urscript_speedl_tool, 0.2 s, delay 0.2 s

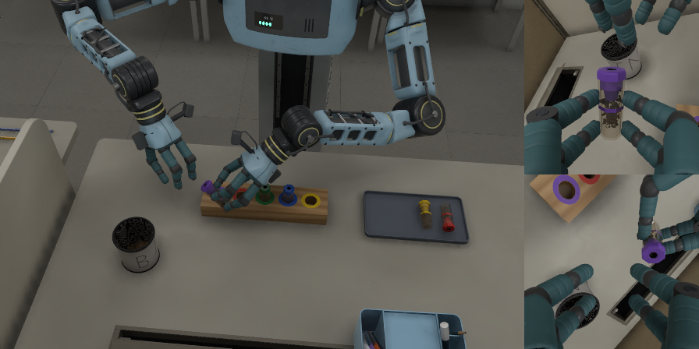R -174 848 734, 29 90 -33, 64 -44 -63, 36, tips 19 -26 131, 19 26 131, -19 26 131, -19 -26 131. L -81 883 707, -74 59 -34, -14 36 92, 17, tips 18 16 129, 19 -17 131, -19 -17 130, -19 16 130. Base. Camera 1052, 0 75 66, 100 0 0

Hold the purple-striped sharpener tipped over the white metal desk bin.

speedl(in_tool([-0.088, -0.031, -0.043, -0.18, 0.00, 0.27]), a=5) # right
rq_move(174) # right
set_thumb([0.000, 0.000, 0.000]) # right
set_index([0.000, 0.000, 0.000]) # right
set_middle([0.000, 0.000, 0.000]) # right
set_ring([0.000, 0.000, 0.000]) # right
speedl(in_tool([0.092, -0.031, 0.174, 0.27, 0.30, 0.63]), a=5) # left
rq_move(251) # left
set_thumb([0.000, 0.000, 0.000]) # left
set_index([0.000, 0.000, 0.000]) # left
set_middle([0.000, 0.000, 0.000]) # left
set_ring([0.000, 0.000, 0.000]) # left
set_base([0.000, 0.000, 0.00])
